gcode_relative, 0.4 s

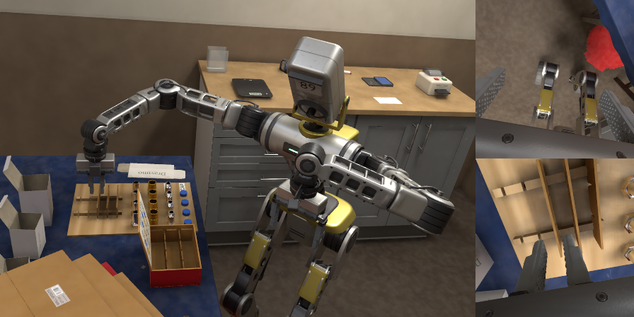R 445 -514 96, 0 0 -100, -73 68 0, 20. L 376 148 263, 0 0 -100, 0 -100 0, 110. Base. Camera 1248 521 995, -72 -47 -50, -59 80 11

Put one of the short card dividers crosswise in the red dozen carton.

T1 G91 G1 X-13.7 Y-13.8 Z-43.6 A0.0 B0.0 C-0.4 S18.1
